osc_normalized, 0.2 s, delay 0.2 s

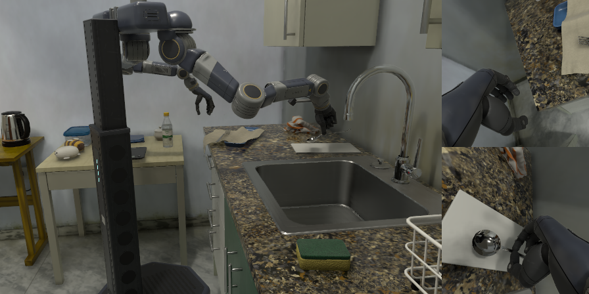R 630 -388 977, 13 -23 -96, 77 64 -5, 0, tips 17 37 106, 19 51 108, 7 44 65, -10 41 58, -21 41 53. L 461 299 986, -7 2 -100, -97 25 7, 40, tips 15 -19 125, 21 -75 126, 4 -74 125, -12 -75 122, -27 -76 109. Base. Camera -464 -1365 1334, 51 82 -27, 85 -53 -1

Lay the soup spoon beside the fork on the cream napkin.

[-0.010, 0.019, 0.002, 0.001, 0.015, 0.013, 1.00, 0.000, 0.000, 0.000, 0.000, 0.000, 0.000, 0.000, 0.000, 0.000, 0.000, 0.000, 0.000, 0.000, 0.000, 0.000, 0.000, 0.000, 0.000, 0.000, 0.000, 0.000, 0.16, 0.000, 0.000, 0.000, 0.000, 0.000, 0.000, 0.000, 0.000, 0.000, 0.000, 0.000, 0.000, 0.000, 0.000, 0.000, 0.000, 0.000, 0.000]
